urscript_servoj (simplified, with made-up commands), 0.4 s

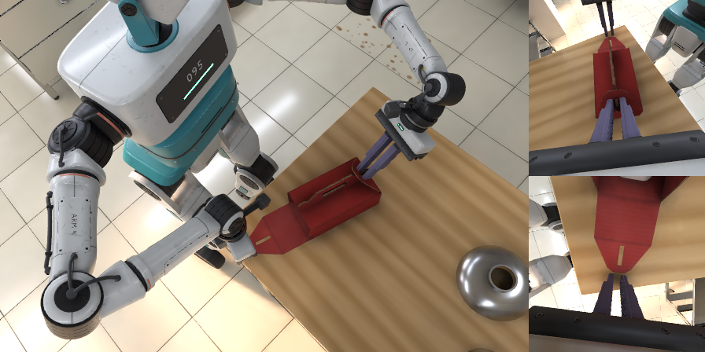R joints 103 47 -124 128 -98 66 20, 333 -192 12, 0 0 -100, 87 -49 0, 14. L joints 80 33 -79 71 -65 87 -82, 496 100 111, -28 -50 -82, -87 49 0, 14. Torso joints 373. Base. Camera 633 -328 1063, -32 28 -91, 82 56 -12
right: servoj([1.8012, 0.8181, -2.1626, 2.2424, -1.7113, 1.1478, 0.3512])
right: rq_move(227)
left: servoj([1.3934, 0.5768, -1.3769, 1.2408, -1.1384, 1.5268, -1.4355])
left: rq_move(227)
set_torso([0.373])
set_base([0.000, 0.000, 0.0000])

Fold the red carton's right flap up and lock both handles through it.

right: servoj([1.8043, 0.8096, -2.1437, 2.2353, -1.6941, 1.1543, 0.3469])
left: servoj([1.3952, 0.5735, -1.3778, 1.2377, -1.1388, 1.5288, -1.4349])
set_torso([0.372])
set_base([0.000, 0.000, 0.0002])
